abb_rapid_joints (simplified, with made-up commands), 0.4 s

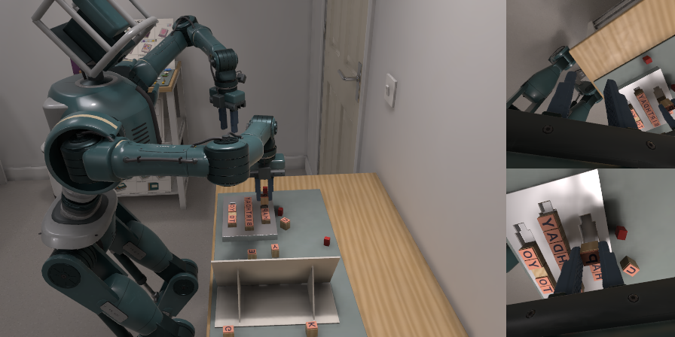R joints 94 19 -101 96 -87 80 -13, 438 -28 75, 0 0 -100, 100 -1 0, 21. L joints 126 52 -113 127 -69 82 112, 346 190 194, 1 0 -100, 69 -73 1, 36. Torso joints 342. Base. Camera 373 -1108 751, 3 88 -48, 100 -5 -3
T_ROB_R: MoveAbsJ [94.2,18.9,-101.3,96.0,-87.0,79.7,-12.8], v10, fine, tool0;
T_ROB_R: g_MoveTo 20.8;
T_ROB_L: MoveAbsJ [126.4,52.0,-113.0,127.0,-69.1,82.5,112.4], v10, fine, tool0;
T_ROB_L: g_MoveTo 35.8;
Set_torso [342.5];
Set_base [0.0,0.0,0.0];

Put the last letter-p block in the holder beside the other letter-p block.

T_ROB_R: MoveAbsJ [92.8,18.9,-102.2,95.7,-88.4,78.5,-12.9], v40, fine, tool0;
T_ROB_R: g_MoveTo 0.0;
